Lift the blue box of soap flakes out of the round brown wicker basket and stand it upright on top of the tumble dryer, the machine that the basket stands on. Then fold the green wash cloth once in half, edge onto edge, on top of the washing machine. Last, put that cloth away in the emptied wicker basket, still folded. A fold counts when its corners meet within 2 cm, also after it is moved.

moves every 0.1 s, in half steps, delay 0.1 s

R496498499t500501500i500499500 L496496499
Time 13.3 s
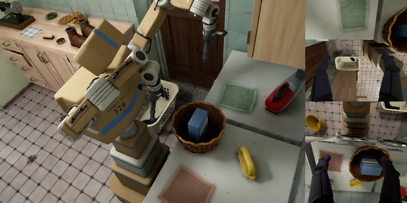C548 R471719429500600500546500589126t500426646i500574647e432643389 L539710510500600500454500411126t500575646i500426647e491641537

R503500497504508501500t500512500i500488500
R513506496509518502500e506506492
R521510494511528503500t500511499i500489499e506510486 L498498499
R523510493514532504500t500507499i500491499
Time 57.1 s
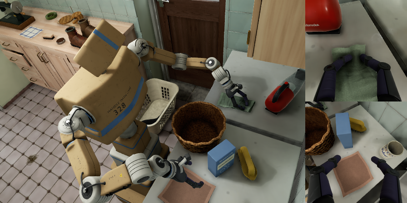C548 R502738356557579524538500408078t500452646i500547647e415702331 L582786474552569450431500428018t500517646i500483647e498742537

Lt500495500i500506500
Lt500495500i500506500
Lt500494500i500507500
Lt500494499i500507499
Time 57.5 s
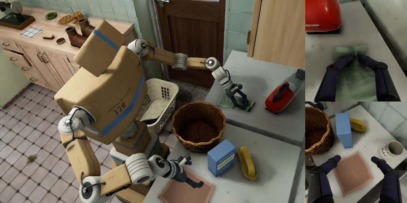C548 R502738357557579524538500408078t500452646i500547647e415702331 L582786474552569450431500428008t500512647i500487647e498742537

Lt500493499i500508499
Lt500494497i500510496
Lt500486493i500522489
Lt500478488i500532481
Lt500476487i500534479
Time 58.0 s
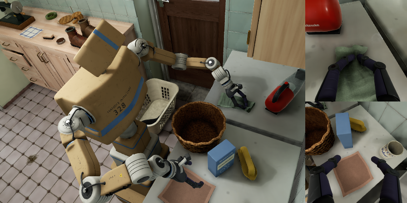C548 R502738356557579524538500408078t500452646i500547647e415702331 L582786474552569450431500428003t500510647i500490648e498742537

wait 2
L494488502
L491474505
L488456510
L485446513500504500500
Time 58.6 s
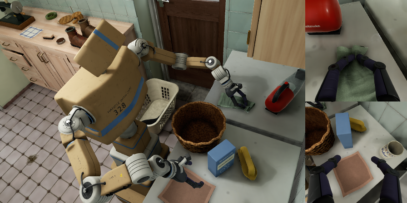C548 R502738357557579524538500408078t500452646i500547647e415702331 L582784474552569450431500428001t500509646i500491647e498741537

L478436517498510499500
L472432520495514497500
L465430524495520497500
L464430527495524495500e505468540
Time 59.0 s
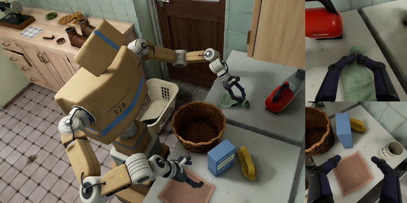C548 R502738357557579524538500408078t500452646i500547647e415702331 L578772477550568446427500432001t500509646i500491647e498739543

L462430527493524496500e503462547
L460430528493524496500e502454551
L455432525493528496500e501448556
L450438522491534496500e497444555
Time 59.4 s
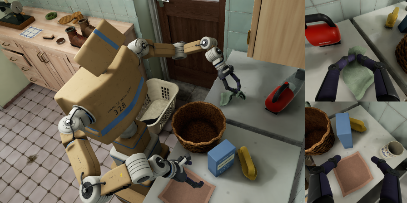C548 R502738357557579524538500408078t500452646i500547647e415702331 L570758482543564436417500445001t500509646i500491647e498731553

L446452515491536498500e495448547
L444460509491536498500e494452539
L443466506491538498500i500533480e497460528
L441466506491538498500e500460523
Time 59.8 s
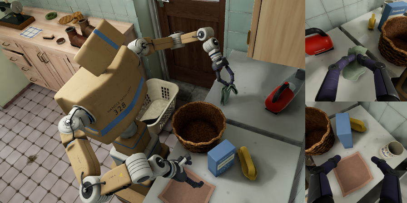C548 R502738357557579524538500408078t500452646i500547647e415702331 L560748486528559425406500466001t500509646i500491647e496721564

L441468506492538500500e500462516
L439468505492538500500e501464512
L431476499494536500500e497472511
L421484491496532499500e492480515
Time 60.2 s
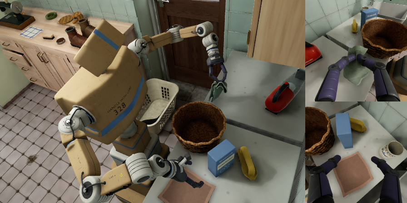C548 R502738357557579524538500408078t500452646i500547647e415702331 L548742487507555417400499491001t500509646i500491647e495713569

L417490486498528499500e490484515
L418496482500524500500e493492510
L426500467501520502500e501506498
L436504451502516501500
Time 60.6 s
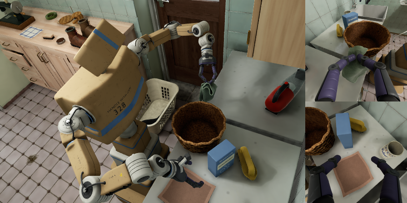C548 R502738357557579524538500408078t500452646i500547647e415702331 L532740484490554416401500511001t500509647i500492647e492709573

L455506438504510499500
L469508426506506498500
L478508421506502498500
L482510422506500498500
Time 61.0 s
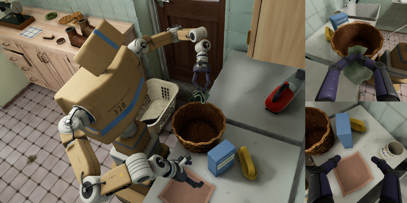C548 R502738357557579524538500408078t500452646i500547647e415702331 L522742472484556419402500519001t500509647i500492647e496714567

L482514422508500498500
L481520424508500498500e535512438
L482532430508500498500e529510442
L484542436510500497500
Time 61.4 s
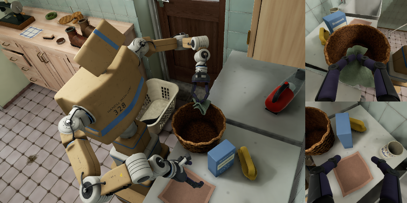C548 R502738357557579524538500408078t500452646i500547647e415702331 L518746455484561422402499520001t500509647i500492647e504719554

L485548440510498497500
L485550440510498497500
L485552440510500497500
L485552440510500497500
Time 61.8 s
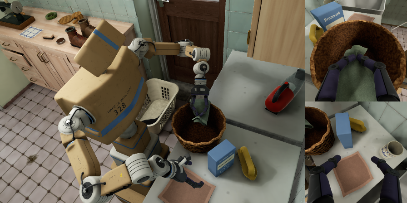C548 R502738356557579524538500408078t500452646i500547647e415702331 L516756442485566426402499520001t500509647i500492647e508724541

L485552440508500498500
L486550442505500496500
L487548446505498496500
L488548451506498498500
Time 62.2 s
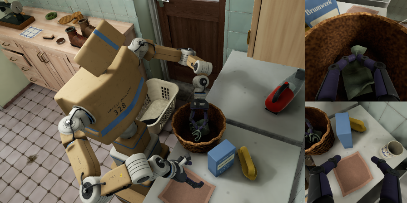C548 R502738356557579524538500408078t500452646i500547647e415702331 L513768429485570430402499520001t500509647i500492647e508729528

L490546465
L492544479
L495538491
L497528497
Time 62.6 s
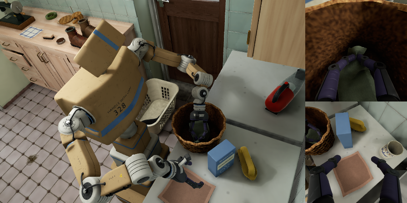C548 R502738356557579524538500408078t500452646i500547647e415702331 L511778421486572432402499520001t500509647i500492647e506733520

L498514499
L498504501
hold
hold
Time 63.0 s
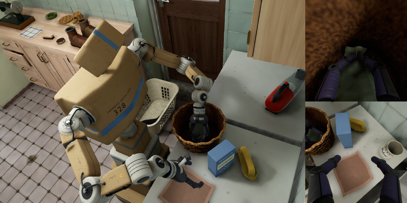C548 R502738356557579524538500408078t500452646i500547647e415702331 L511783420486572432402499519001t500509647i500492647e505735519

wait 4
L501496502
hold
L499498502
hold
Lt500480489i500528483
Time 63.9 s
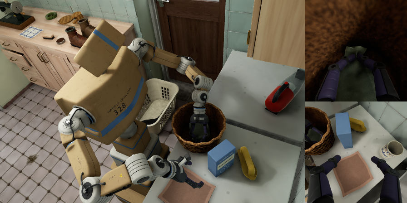C548 R502738356557579524538500408078t500452646i500547647e415702331 L511783420486572432402499519001t500509647i500492647e505735519

Lt500496496i500509494
Lt500515499i500487499
Lt500521500i500478500
Lt500523500i500475501
Lt500513500i500484501
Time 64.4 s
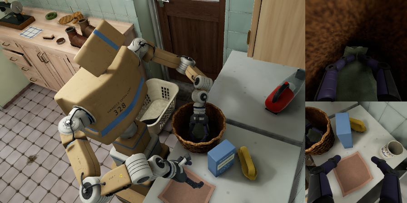C548 R502738356557579524538500408078t500452646i500547647e415702331 L511783420486572432402499519020t500520646i500484645e505735519

Lt500504500i500494500
Lt500499500
hold
hold
L500488506
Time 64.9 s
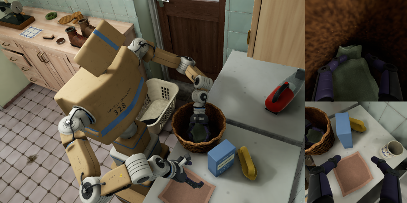C548 R502738356557579524538500408078t500452646i500547647e415702331 L511783420486572432402499519046t500532646i500469646e505735519

L502474514
L502458522
L502444529
L505434534
